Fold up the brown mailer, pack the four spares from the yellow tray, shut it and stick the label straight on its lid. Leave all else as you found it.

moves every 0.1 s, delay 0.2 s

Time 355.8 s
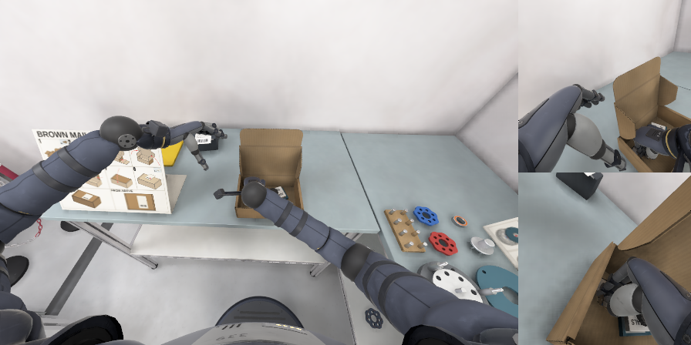C549 R492647350496600507497493600000t514544623i519552626m505549625r488551622l472552610e563618282 L468589352555584502464526410096t515512623i521396625m504394626r487393621l472396602e376576276 E501549

R502493492
R504483488
R507473486t500501500
R513466482499498500500
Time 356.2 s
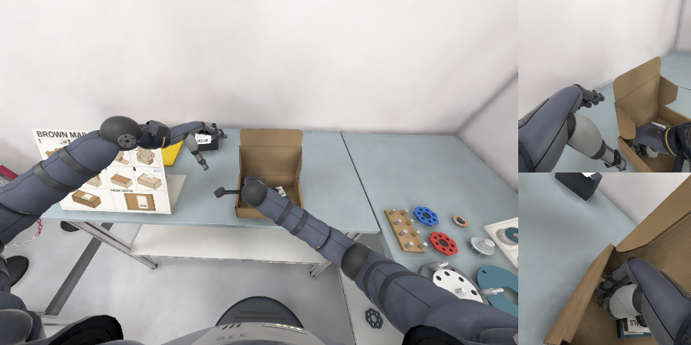C549 R493645348496600507497493600000t514542623i521551625m503550625r488551622l472553610e564619281 L468589352555584502464526410096t515512623i521396625m504394626r487393621l472396602e376576275 E501549

R520462476498496501500e521496501
R530465472498493502500t500493502i501507502m500508502r499508502l498508502
R539472471497490502500t500472504i501528504m499528504r499523503l496527502
R549482476496490502500t500455501i500544501m500546501r499542501l499540497
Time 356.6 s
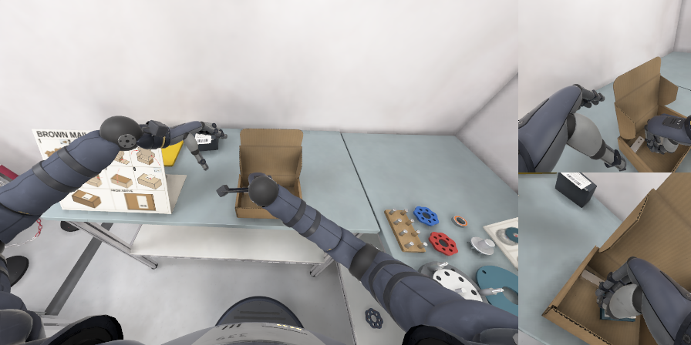C549 R502628338494600505491494599000t514541623i522552626m503551625r487553622l472554610e574618280 L468589352555584502464526410096t515512623i521396625m504394626r487393621l472396602e377576275 E501549

R558491485496491502500t500459499m501537499r500535499l500534495
R564497492496492502500i499525496r502522498l503522494
R566500494496493502500t501490498m501510498r501513497l502509496
R565500494497493502500t501498500i499504499l502505498e561470463
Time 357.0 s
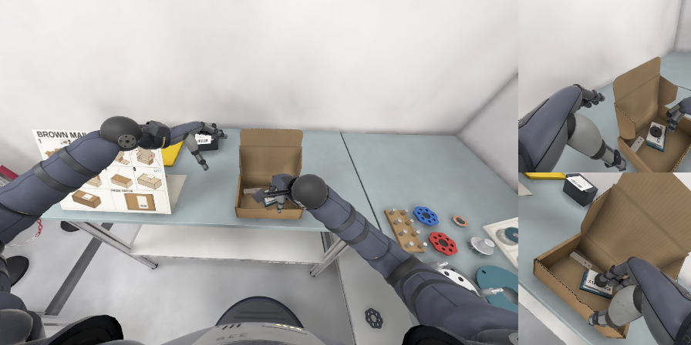C549 R526623330491600499478499597085t514495625i522596627m504595626r487593623l470596607e598614270 L468589352555584502464526410096t515512623i521396625m504394626r487393621l472396602e376576275 E501549

R564500495497493501500
R559501501496491502500 L502499500501499501500
R551502510495489504500 L504497501502498502500
R538504526494486507500 L514490504506493506500
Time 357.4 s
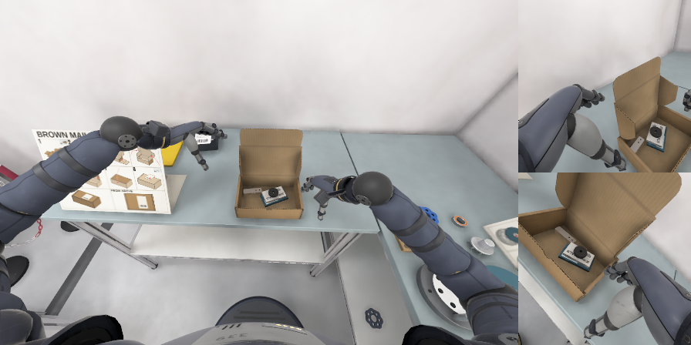C549 R554624328489599493466503594092t515493625i521600626m504600625r487601621l472600605e622599254 L468589352554584503465526410096t515512623i521396625m504394626r487393621l472396602e376576276 E501549

R524506541493482510500 L527482508511488511500
R515507548493480511500 L534477511514485514500
R512508548494480510500 L536475512515484514500
R510508542495482509500 L536480510513486512500
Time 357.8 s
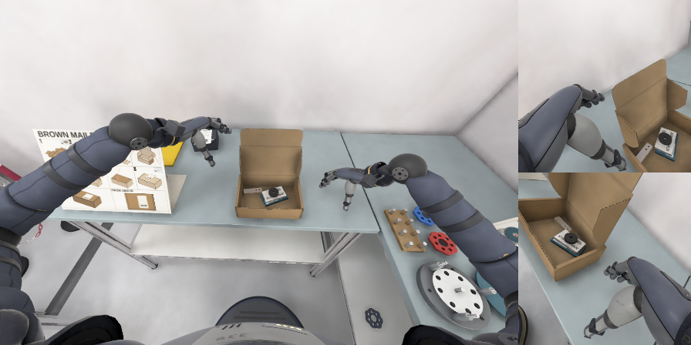C549 R566626343479595479442505582092t515493625i521600626m504600625r487601621l472600604e621596264 L478582356540589523474535410096t515512623i521396625m504394626r487393621l472396602e385578288 E501549

R507506535495485507500 L535490507510489510500e545499538
R505506531496487506500 L533497506507492508500
R504506529497488506500 L533500506506493506500
R497507525497489505500 L535507509505494506500
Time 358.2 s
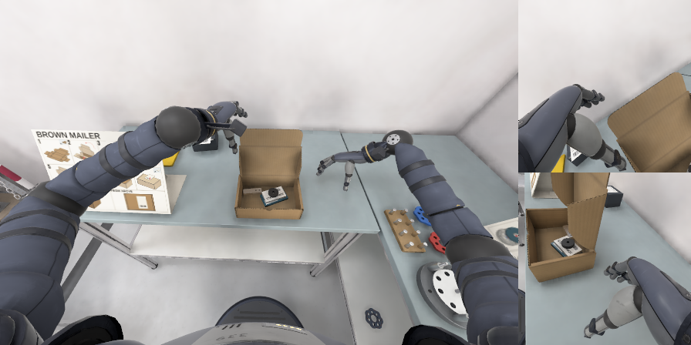C549 R569629360474590465423503564091t515494625i521600626m504600625r487601621l472600604e607594285 L492577360520588542484546412096t515512623i521396625m504394626r487393621l472396602e405578305 E501549

R490508522497491504500 L537514512504494506500
R480508515498494502500 L536519514503495504500e540504513
R467508504499497500500 L532524515502496503500e534505508
R459509497 L524521513501497502500
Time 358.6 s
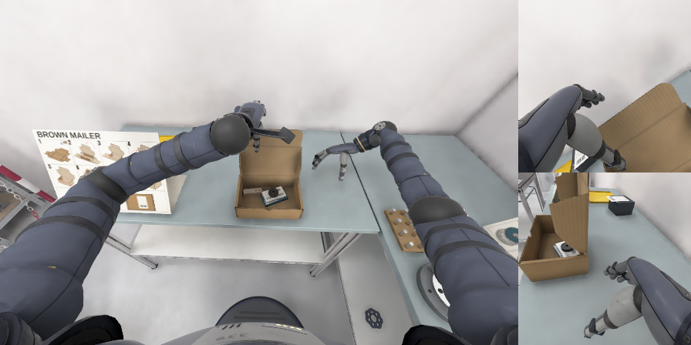C549 R566631368473587458416500554091t515494625i521600626m504600625r487601621l472600604e592586301 L506581365510587548488549414096t515512623i521396625m504394626r487393621l472396602e424580312 E501549

R457509495 L515514507
R459508496 L507507503500499500500
R462507497
R473505498 L499500501
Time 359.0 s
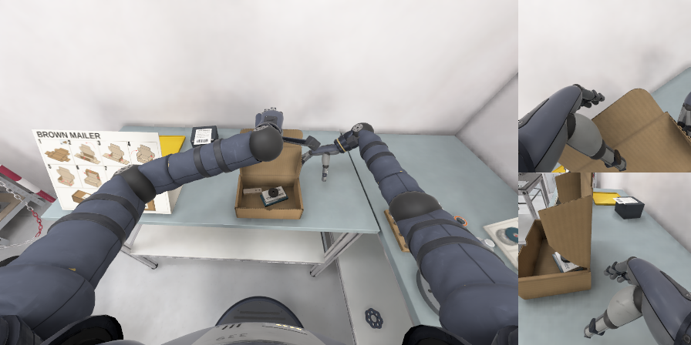C549 R548635368474587457415500552091t515494625i521600626m504600625r487601621l472600604e587592300 L515589370506587550490550414096t515512623i521396625m504394626r487393621l472396602e432582313 E501549

R487503498
R496500500
R499500500
hold
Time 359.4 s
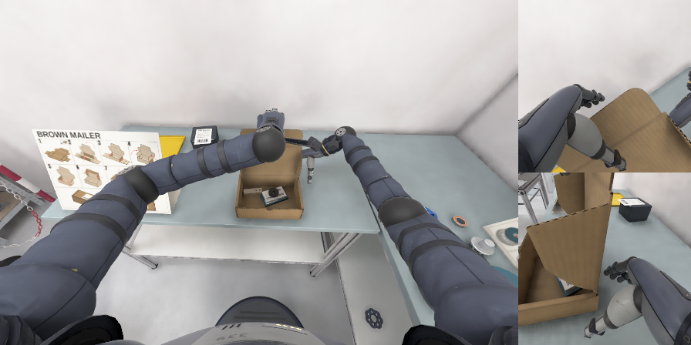C549 R539637367474587457415500552091t515494625i521600626m504600625r487601621l472600604e585594300 L515589370506587550490550414096t515512623i521396625m504394626r487393621l472396602e433582313 E501549

hold
hold
R500500497 L500506498
R499500493 L500513496
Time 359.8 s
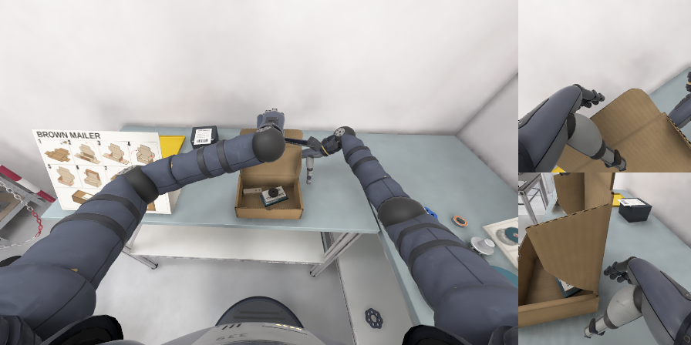C549 R539637367474587457415500552091t515494625i521600626m504600625r487601621l472600604e585594300 L515589370506587550490550414096t515512623i521396625m504394626r487393621l472396602e432582313 E501549

R498501489 L500517494
R498501488 L500518493501501500500
R498501491 L500514492506501499500
R499500496 L500509490511500499500e494509494
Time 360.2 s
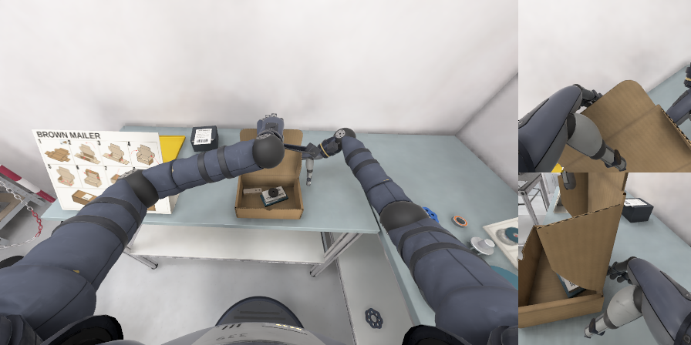C549 R538637364474587458415500552091t515494625i521600626m504600625r487601621l472600604e587598296 L515595368506587550490550414096t515512623i521396625m504394626r487393621l472396602e431586311 E501549

L500508489515500498500i500498499e494511493
R500500500 L500511489518500498500e494516490
L501514490520500498500i500497499e496518489
L501518493520500497500i500497499e497518488
